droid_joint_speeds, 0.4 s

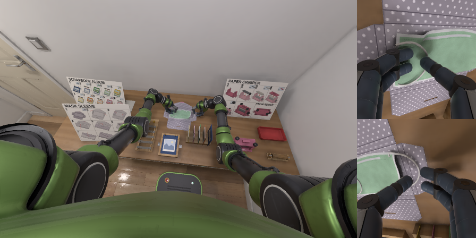R joints -1 23 67 55 -78 97, 633 -83 45, 6 27 -96, -21 -94 -28, 10, tips 0 -14 145, 12 14 147, -12 13 147. L joints 3 36 37 62 -87 73, 646 106 21, -2 -38 -93, -4 -93 38, 9, tips 0 14 145, 12 -13 146, -12 -13 146. Torso joints 672. Base. Head 6 60. Camera 101 7 861, 49 5 -87, 10 -99 0

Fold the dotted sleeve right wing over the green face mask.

[0.05, -0.32, 0.36, 0.08, 0.54, 0.23, 0.92, 0.000, 0.000, 0.000, 0.000, 0.000, 0.000, 0.000, 0.000, 0.000, -0.03, -0.19, 0.45, 0.01, -0.04, 0.27, 0.92, 0.000, 0.000, 0.000, 0.000, 0.005, -0.001, 0.000, 0.004, -0.001, 0.000, 0.000, 0.000, 0.000, 0.00, 0.00]
